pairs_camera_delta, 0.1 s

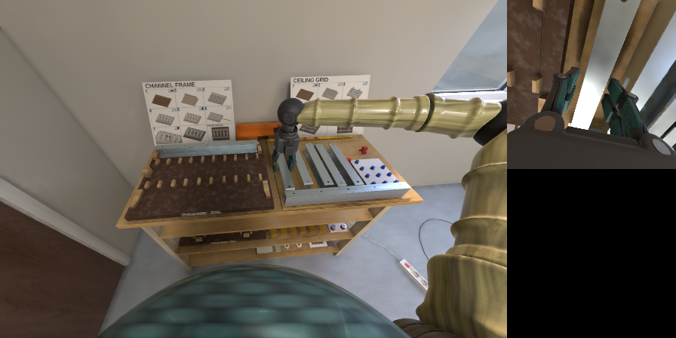R 121 -17 700, 1 70 71, 100 -7 6, 51. Base. Head 0 46. Camera 553, 0 -70 -72

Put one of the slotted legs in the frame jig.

position x=-1 y=+0 z=+0 grip=-40 | base forward=+0 left=+0 turn_left=+0.0
